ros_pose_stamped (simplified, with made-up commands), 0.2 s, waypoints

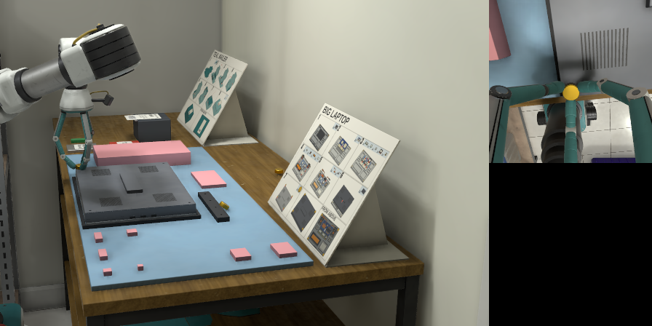R 328 -73 58, 0 0 -100, -60 -80 0, 18, tips 0 -15 199, 13 9 199, -13 8 199. Base. Camera 228 -1886 553, 28 92 -27, 96 -29 1
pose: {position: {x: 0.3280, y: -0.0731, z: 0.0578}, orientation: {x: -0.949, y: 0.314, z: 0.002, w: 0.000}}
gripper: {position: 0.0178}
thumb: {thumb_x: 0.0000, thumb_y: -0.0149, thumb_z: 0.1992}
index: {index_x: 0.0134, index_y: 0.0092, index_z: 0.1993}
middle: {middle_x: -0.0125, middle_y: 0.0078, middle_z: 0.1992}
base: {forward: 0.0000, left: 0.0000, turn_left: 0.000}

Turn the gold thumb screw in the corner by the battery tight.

pose: {position: {x: 0.3284, y: -0.0733, z: 0.0578}, orientation: {x: -0.809, y: 0.588, z: 0.001, w: -0.003}}
gripper: {position: 0.0033}
thumb: {thumb_x: 0.0000, thumb_y: -0.0087, thumb_z: 0.1976}
index: {index_x: 0.0056, index_y: 0.0056, index_z: 0.1968}
middle: {middle_x: -0.0058, middle_y: 0.0019, middle_z: 0.1967}
base: {forward: 0.0001, left: -0.0001, turn_left: 0.000}
